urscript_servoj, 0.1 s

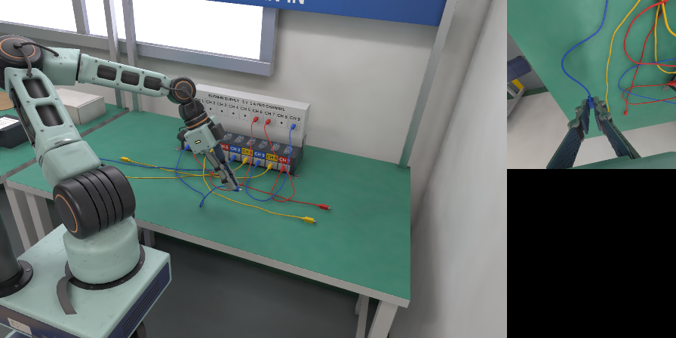R joints -69 62 -89 124 45 50 44, 420 -106 110, 3 -50 -86, 100 7 0, 11. Torso joints 290. Base. Camera -407 -434 674, 82 26 -50, 34 -94 6
servoj([-1.2022, 1.0759, -1.5576, 2.1697, 0.7785, 0.8769, 0.7735])
rq_move(235)
set_torso([0.290])
set_base([0.000, 0.000, 0.0000])

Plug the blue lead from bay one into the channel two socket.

servoj([-1.2474, 1.0478, -1.5682, 2.1034, 0.7705, 0.8867, 0.7010])
rq_move(255)
